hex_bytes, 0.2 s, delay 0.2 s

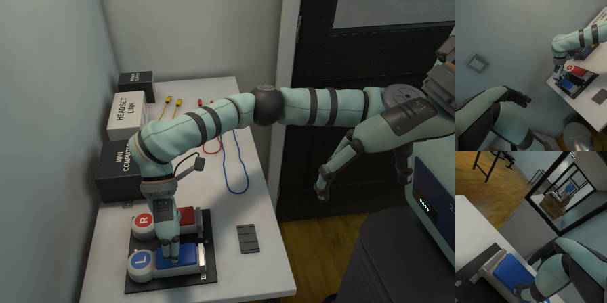R -111 558 361, 0 100 0, 12 0 -99, 24, tips 13 14 105, 13 64 106, 6 37 62. L 151 283 267, 0 100 0, 99 0 14, 81, tips 13 10 103, 18 -89 104, 3 -90 105. Base. Camera 628, -1 66 75, 100 2 0

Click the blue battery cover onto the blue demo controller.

80480881F800800800D6680183B8008017CF8007F3804808800800800800800800000800800800800800800800800800800800800
